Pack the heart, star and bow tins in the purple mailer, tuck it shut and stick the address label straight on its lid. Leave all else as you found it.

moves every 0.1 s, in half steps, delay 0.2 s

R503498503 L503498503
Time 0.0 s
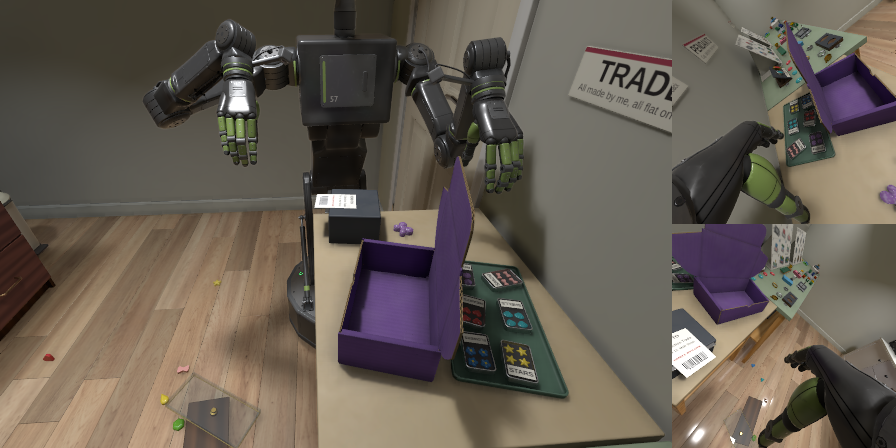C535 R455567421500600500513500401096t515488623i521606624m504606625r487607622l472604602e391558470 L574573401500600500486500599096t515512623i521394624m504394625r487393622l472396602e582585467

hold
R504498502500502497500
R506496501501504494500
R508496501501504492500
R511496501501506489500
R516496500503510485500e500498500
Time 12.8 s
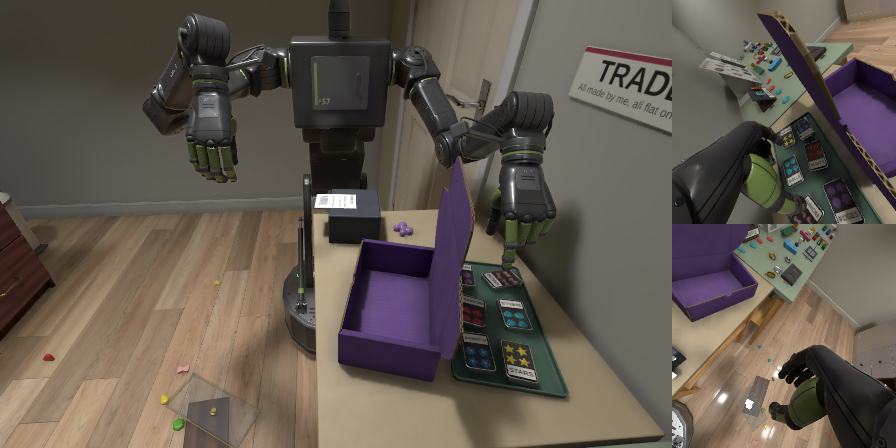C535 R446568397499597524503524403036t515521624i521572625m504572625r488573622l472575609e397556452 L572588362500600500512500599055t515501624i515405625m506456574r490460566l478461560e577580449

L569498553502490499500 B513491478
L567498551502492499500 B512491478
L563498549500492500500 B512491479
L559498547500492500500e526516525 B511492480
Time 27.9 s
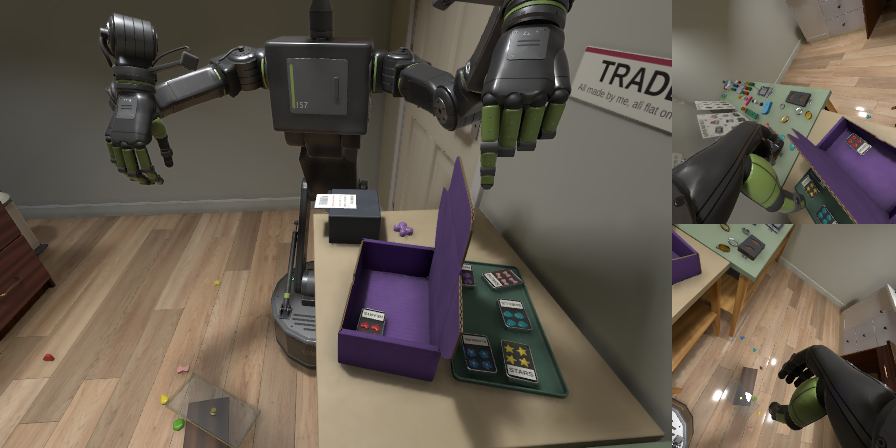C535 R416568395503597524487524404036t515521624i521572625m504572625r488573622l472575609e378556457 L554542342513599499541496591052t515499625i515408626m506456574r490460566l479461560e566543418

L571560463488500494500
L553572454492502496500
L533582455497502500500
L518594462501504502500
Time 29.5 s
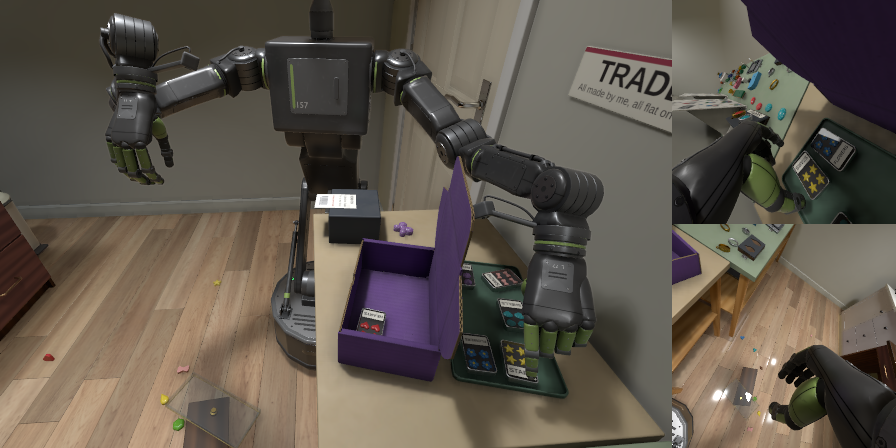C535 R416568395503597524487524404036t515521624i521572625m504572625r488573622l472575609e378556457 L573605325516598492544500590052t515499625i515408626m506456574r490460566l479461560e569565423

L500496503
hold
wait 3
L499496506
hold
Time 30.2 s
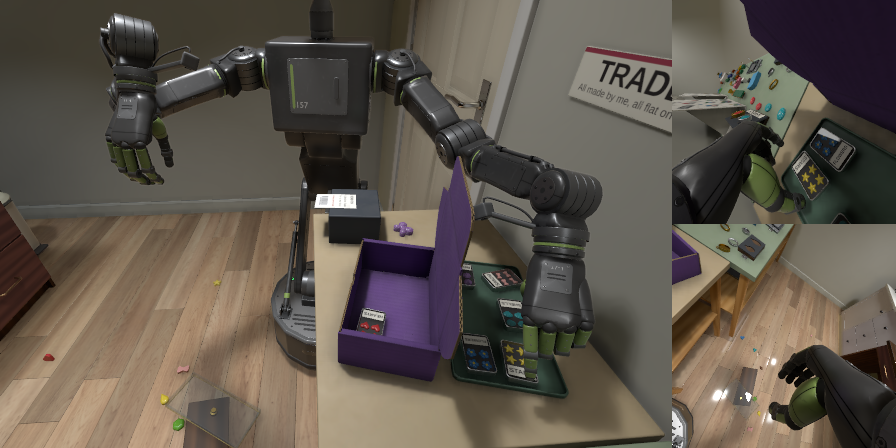C535 R416568395503597524487524404036t515521624i521572625m504572625r488573622l472575609e378556457 L573605325516598492544500590052t515499625i515408626m506456574r490460566l479461560e569565423

hold
hold
L501506507
L500514510
L499526511
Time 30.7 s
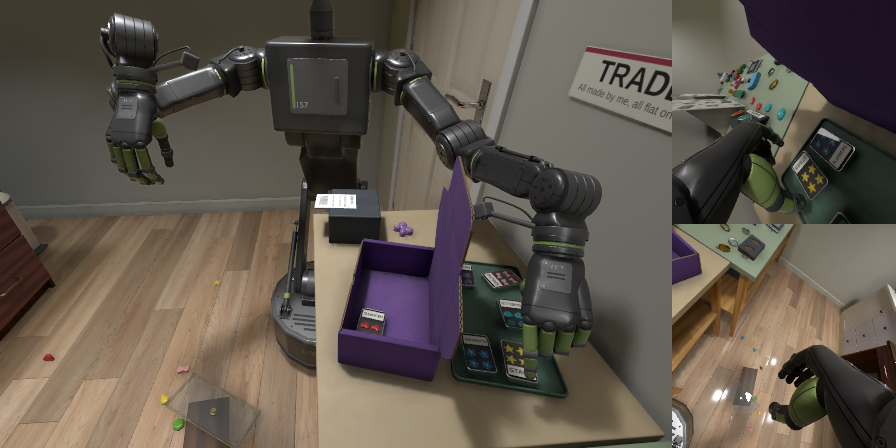C535 R416568395503597524487524404036t515521624i521572625m504572625r488573622l472575609e378556457 L573606325516598492544500590052t515499625i515408626m506456574r490460566l479461560e569566424

L499532511
L500532510
L500526510
L502514512
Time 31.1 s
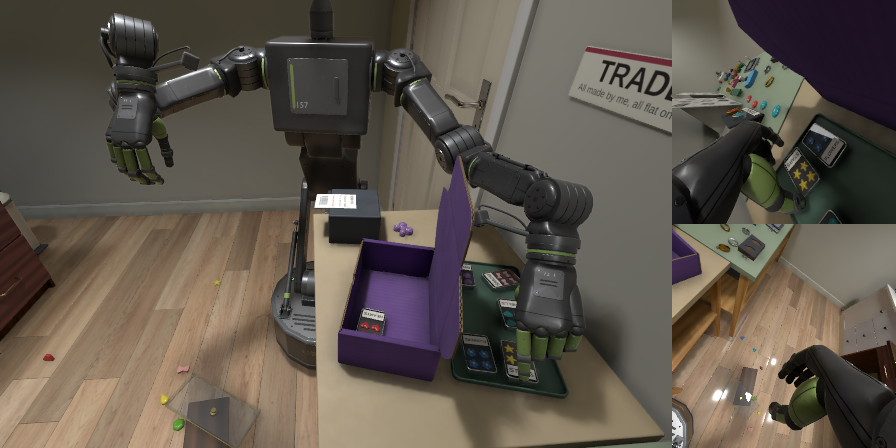C535 R416568395503597524487524404036t515521624i521572625m504572625r488573622l472575609e378556457 L573612327516598492544500590052t515499625i515408626m506456574r490460566l479461560e570571425

L503504513
L504498517
L505498522
L502498519
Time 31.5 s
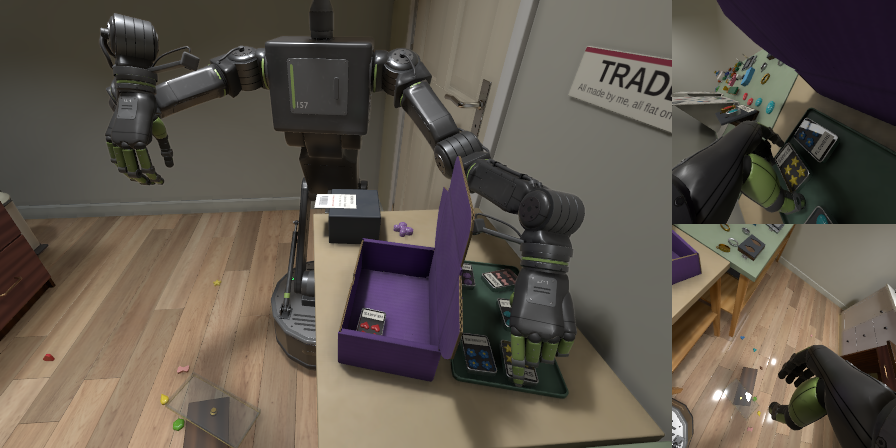C535 R416568395503597524487524404036t515521624i521572625m504572625r488573622l472575609e378556457 L574615329516598492544500590052t515499625i515408626m506456574r490460566l479461560e571574428

L500500510
L500504503
L499510498
L497512500
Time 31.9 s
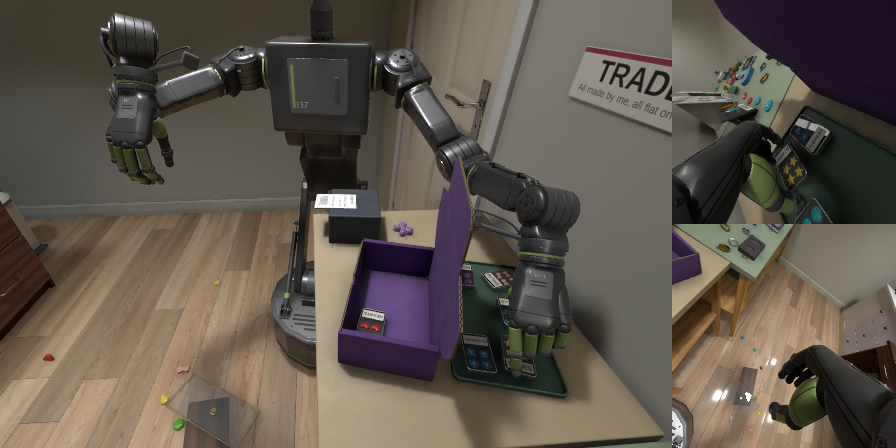C535 R416568395503597524487524404036t515521624i521572625m504572625r488573622l472575609e378556457 L575615331516598492544500590052t515499625i515408626m506456574r490460566l479461560e573577429

L498510501
L500506503
hold
hold
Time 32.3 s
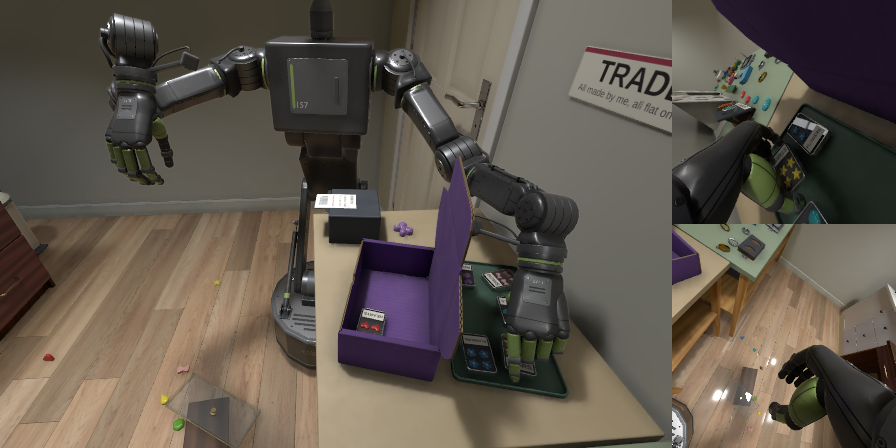C535 R416568395503597524487524404036t515521624i521572625m504572625r488573622l472575609e378556457 L574618331516598492544500590052t515499624i515408626m506456574r490460566l479461560e572577429

hold
Lt500495500i500504500
L500500503
Li500504500
Lt501495500i500505500
hold
Lt501495500i500505500
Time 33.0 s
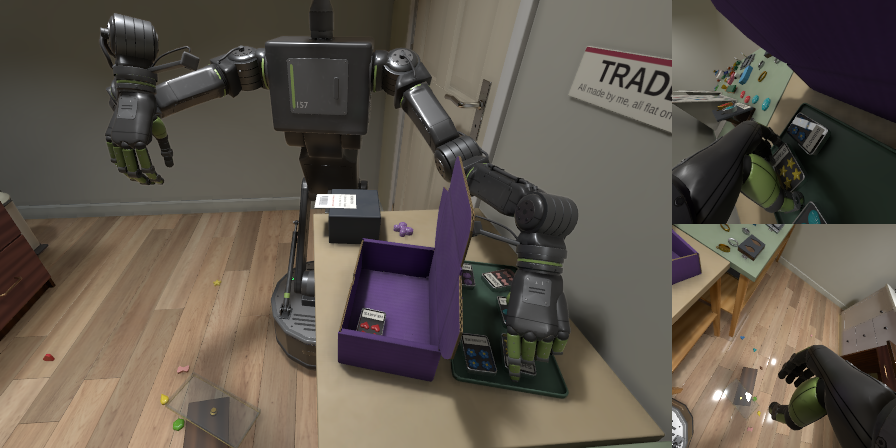C535 R416568395503597524487524404036t515521624i521572625m504572625r488573622l472575609e378556457 L574617331516598492544500590047t514495624i515411625m506456574r490460566l479461560e572576429

Lt500497500i500503500
Lt501490500i501509500m500500498r500500498l500500498
Lt501483500i501516500m500500497r500500497l501500497
Lt501481499i501518499m500500497
Lt501481499i501519499m500500497r500500497l501499497
L500500503m500500497r500500497
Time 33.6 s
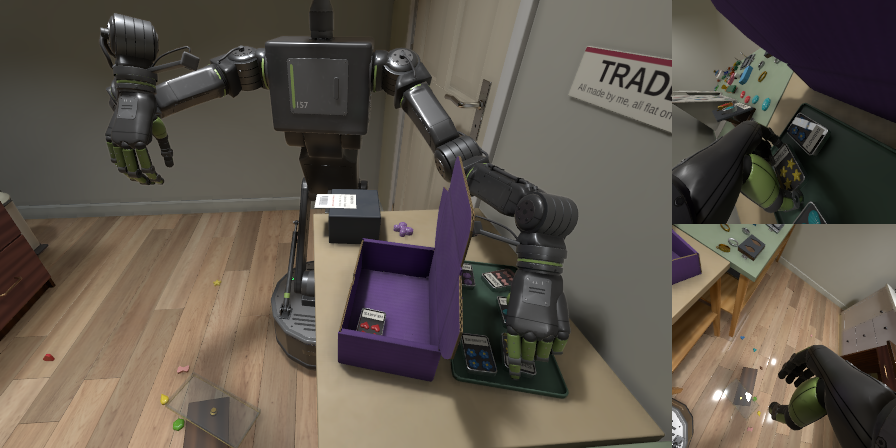C535 R416568395503597524487524404036t515521624i521572625m504572625r488573622l472575609e378556457 L574617331516598492544500590043t514493624i515414625m506456571r490460563l479461557e572576429

L500498503m500500497l500500498
Lm500500497r500500497l500500498
hold
Lm500500497r500499497l500499498
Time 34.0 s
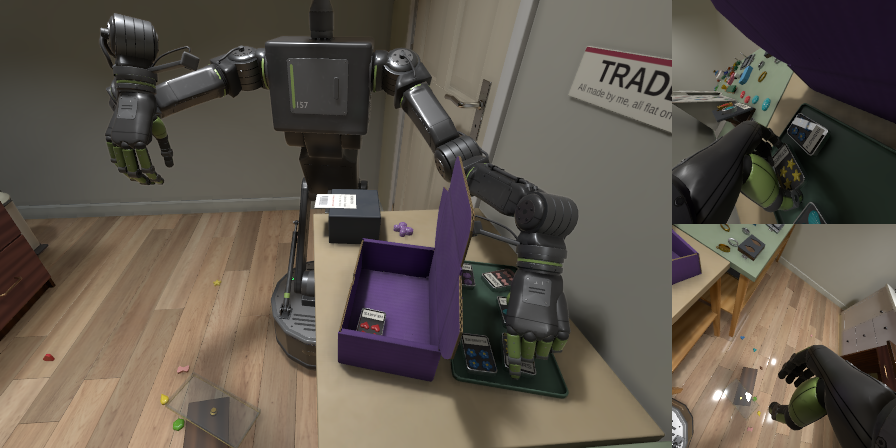C535 R416568395503597524487524404036t515521624i521572625m504572625r488573622l472575609e378556457 L574617330516598492544500590043t514493624i515415626m506456567r490460560l479460554e572576429

L501494504
L500490503m500500497r500499498l500499498
L500474503
L500452503
L501430504498498501500m500499499r499499499l500499499
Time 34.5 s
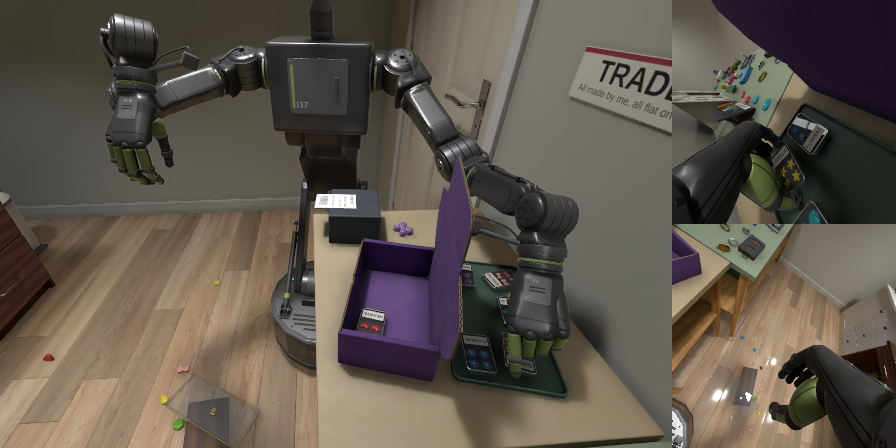C535 R416568395503597524487524404036t515521624i521572625m504572625r488573622l472575609e378556457 L574616331516598492544500590043t514493624i515415626m506456564r490459557l478459552e572576429

L502410506
L505396509498498501500
L503388510498496501500
L502386512498496501500
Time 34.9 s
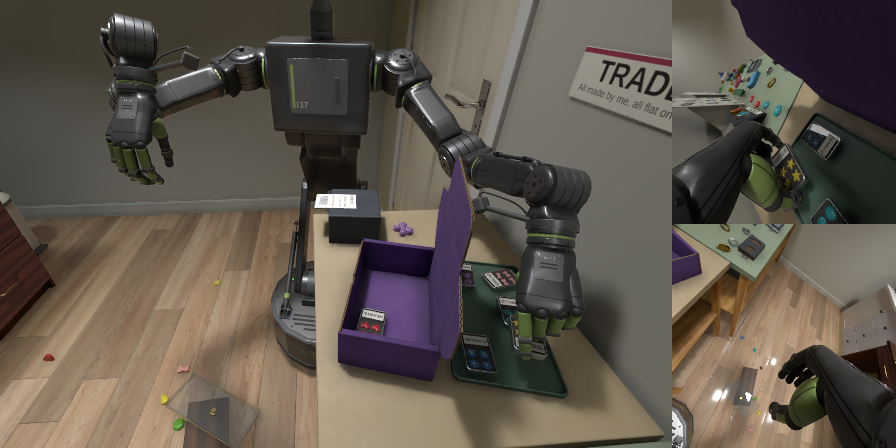C535 R416568395503597524487524404036t515521624i521572625m504572625r488573622l472575609e378556457 L575601331516598492543501590043t514493624i515415626m506455563r490458556l478458551e575571428

L500388513498496501500
L496388514496494501500
L487388516494494499500
L474392519493496498500
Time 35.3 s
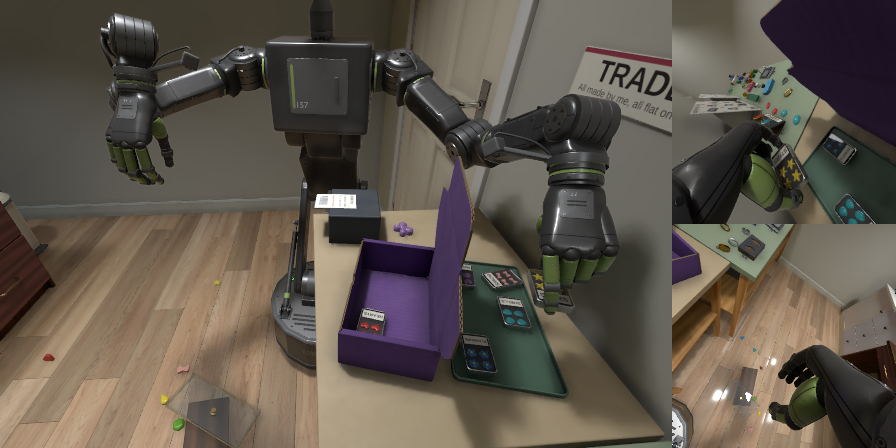C535 R416568395503597524487524404036t515521624i521572625m504572625r488573622l472575609e378556457 L575577333515598490540503592043t514493624i515415626m506455563r490458556l478458551e576562425

L461396519492498496500
L445406519491498495500
L428418520489500493500
L414436518490502490500
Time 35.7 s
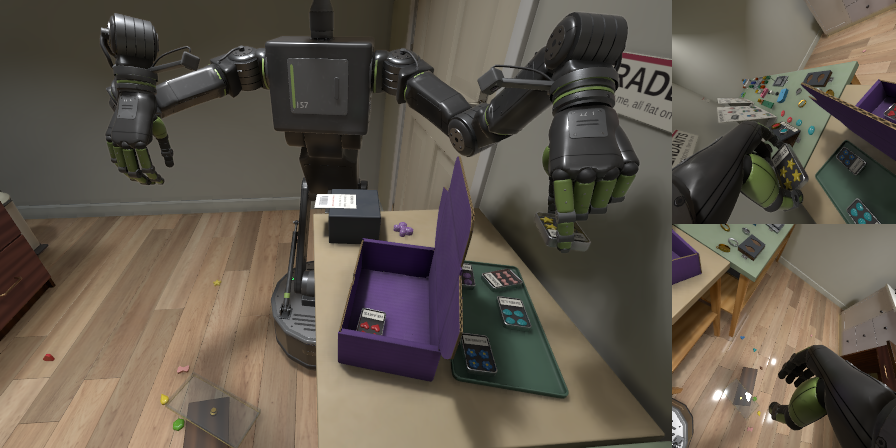C535 R417568395503597524487524404036t515521624i521572625m504572625r488573622l472575609e378556457 L569554336517597485538508592043t514493624i515415626m506455563r490458556l478458551e573555422

L404450519488504489500
L396470518488504489500
L393490517490504488500
L399514518493504488500
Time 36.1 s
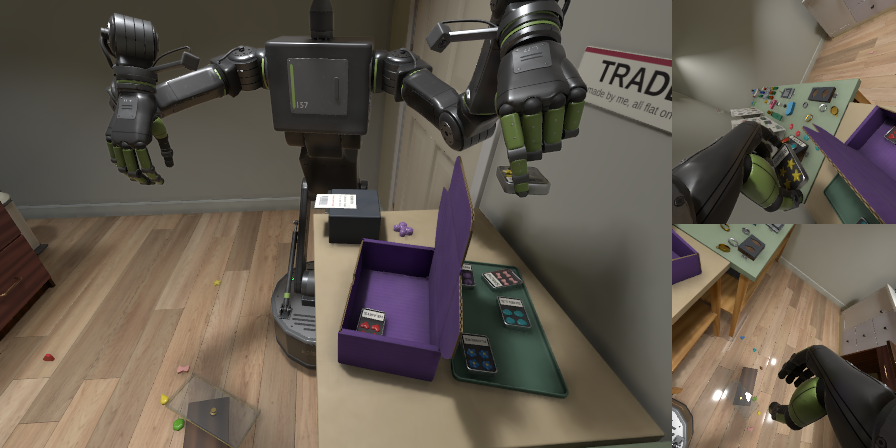C535 R416568395503597524487524404036t515521624i521572625m504572625r488573622l472575609e378556457 L550541339524594476540513591043t514493624i515415626m506455563r490458556l478458551e565553419

L410538519498504491500
L430564518503502495500
L457584517506500498500
L483596514508496501500
